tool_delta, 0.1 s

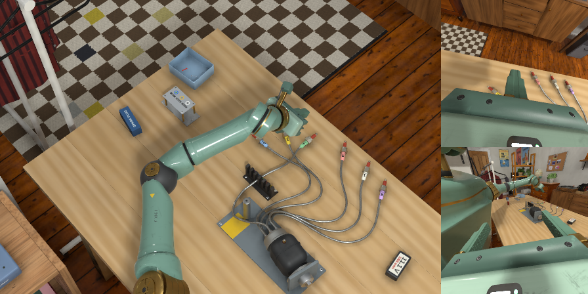R 66 1542 250, -29 7 95, 94 -19 30, 110. L 155 1654 1114, 58 63 51, 66 0 -75, 0. Base. Camera 1806, -4 85 52, 100 4 0

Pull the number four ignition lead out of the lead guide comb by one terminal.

R500500500500500500500 L499501500500500500540 B500500500
